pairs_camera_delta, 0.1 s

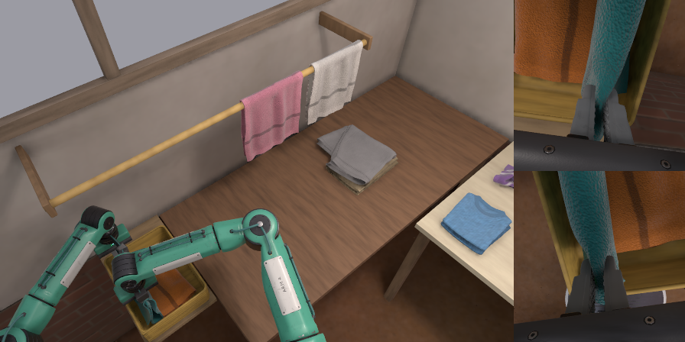R -351 391 1140, -3 62 79, 80 -46 39, 9. L -454 288 1237, 7 70 72, -80 47 -38, 9. Base. Camera 1258, -4 -65 -76

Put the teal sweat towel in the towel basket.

R: position x=+10 y=+4 z=+15 rotation rx=-0.5 ry=-0.1 rz=+0.8 grip=-3 | L: position x=+11 y=+3 z=+15 rotation rx=-0.3 ry=-0.6 rz=+0.9 grip=-3 | base forward=+0 left=+0 turn_left=+0.0
